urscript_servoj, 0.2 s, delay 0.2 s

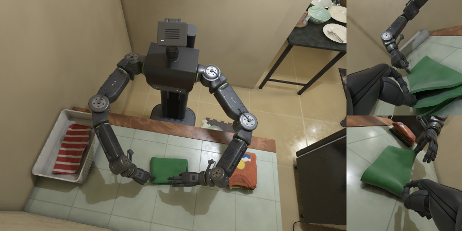R joints 93 20 -103 62 123 -56 -49, 612 -35 892, -1 -5 -100, 17 98 -6, 0, tips 28 66 79, 24 92 102, 4 34 54, -9 31 50, -19 31 46. L joints 80 46 -81 72 135 -61 -70, 591 158 932, 5 -34 -94, -15 93 -34, 37, tips 18 -23 106, 17 -33 90, 3 -113 99, -13 -108 94, -28 -97 79. Torso joints 649. Base. Camera 760 122 1909, -46 -7 -89, -18 98 2
servoj([1.6199, 0.3511, -1.7897, 1.0748, 2.1480, -0.9840, -0.8614]) # right
rq_move(255) # right
set_thumb([0.028, 0.066, 0.079]) # right
set_index([0.024, 0.092, 0.102]) # right
set_middle([0.004, 0.034, 0.054]) # right
set_ring([-0.009, 0.031, 0.050]) # right
set_little([-0.019, 0.031, 0.046]) # right
servoj([1.3945, 0.8027, -1.4133, 1.2653, 2.3511, -1.0599, -1.2145]) # left
rq_move(139) # left
set_thumb([0.018, -0.023, 0.106]) # left
set_index([0.017, -0.033, 0.090]) # left
set_middle([0.003, -0.113, 0.099]) # left
set_ring([-0.013, -0.108, 0.094]) # left
set_little([-0.028, -0.097, 0.079]) # left
set_torso([0.649])
set_base([0.000, 0.000, 0.0000])

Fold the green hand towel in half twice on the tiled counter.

set_thumb([0.027, 0.066, 0.079]) # right
servoj([1.3721, 0.7870, -1.4063, 1.2263, 2.3529, -1.0680, -1.2480]) # left
rq_move(185) # left
set_thumb([0.018, -0.029, 0.105]) # left
set_index([0.017, -0.028, 0.086]) # left
set_middle([0.004, -0.112, 0.099]) # left
set_base([0.000, 0.000, -0.0001])
